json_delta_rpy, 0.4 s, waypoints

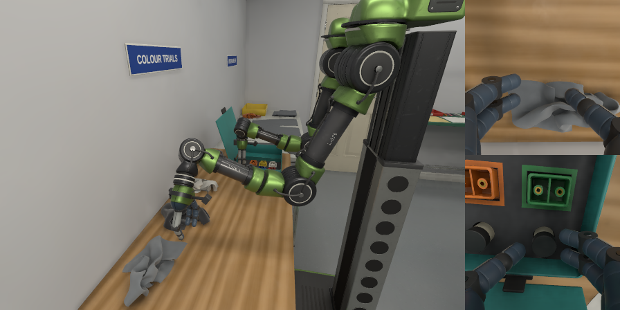R 492 -276 937, 1 0 -100, -18 98 0, 36, tips 0 -27 146, 12 26 147, -12 27 146. L 546 389 1001, 0 0 -100, 9 100 0, 46, tips 0 33 146, 12 -31 147, -12 -31 146. Base. Camera 276 944 1494, 20 -90 -38, -98 -21 0

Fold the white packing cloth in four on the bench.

{"right": {"position": {"x": -50.3, "y": -39.3, "z": 45.9}, "rotation": {"roll": 0.0, "pitch": 0.2, "yaw": 7.6}, "grip": 0.32, "thumb": {"thumb_x": 0.0, "thumb_y": -1.5, "thumb_z": 0.0}, "index": {"index_x": 0.0, "index_y": 1.6, "index_z": 0.0}, "middle": {"middle_x": 0.0, "middle_y": 2.0, "middle_z": 0.0}}, "left": {"position": {"x": 17.8, "y": -96.3, "z": 10.2}, "rotation": {"roll": 0.0, "pitch": -2.3, "yaw": -2.2}, "grip": 0.87, "thumb": {"thumb_x": 0.0, "thumb_y": 31.5, "thumb_z": 0.1}, "index": {"index_x": 0.0, "index_y": -32.4, "index_z": 0.2}, "middle": {"middle_x": 0.0, "middle_y": -32.3, "middle_z": 0.2}}, "base": {"forward": -0.1, "left": 0.2, "turn_left": 0.0}}
